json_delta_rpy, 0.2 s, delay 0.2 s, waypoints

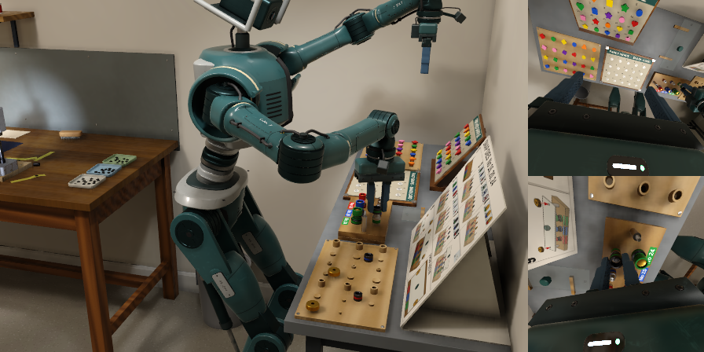R 417 -168 65, 0 0 -100, -93 -37 0, 22. L 501 226 343, 0 0 -100, 0 -100 0, 110. Base. Camera 500 -1527 655, -25 90 -36, 97 26 -1

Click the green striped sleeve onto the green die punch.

{"right": {"position": {"x": 0.0, "y": 0.0, "z": -4.0}, "grip": 0.14}, "left": {"position": {"x": 0.2, "y": 0.0, "z": -0.7}}, "base": {"forward": -0.1, "left": -0.1, "turn_left": 0.0}}
